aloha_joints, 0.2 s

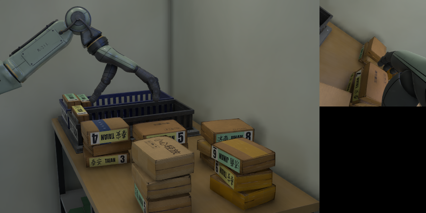R joints 7 -7 132 -19 -91 9, 470 -111 193, -8 -16 -98, 90 -43 0, 115, tips 19 -35 135, 27 146 135, 5 147 136, -16 147 131. Torso joints 707. Base. Camera -22 -1221 521, 46 84 -27, 88 -48 -1
[0.130, -0.116, 2.296, -0.334, -1.591, 0.150, 1.00, 0.019, -0.035, 0.135, 0.027, 0.146, 0.135, 0.005, 0.147, 0.136, -0.016, 0.147, 0.131, 0.707, 0.000, 0.000, 0.000]

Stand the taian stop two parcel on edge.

[0.236, -0.046, 2.220, -0.443, -1.643, 0.276, 1.00, 0.019, -0.035, 0.135, 0.027, 0.146, 0.135, 0.005, 0.147, 0.136, -0.016, 0.147, 0.131, 0.707, 0.000, 0.000, 0.000]
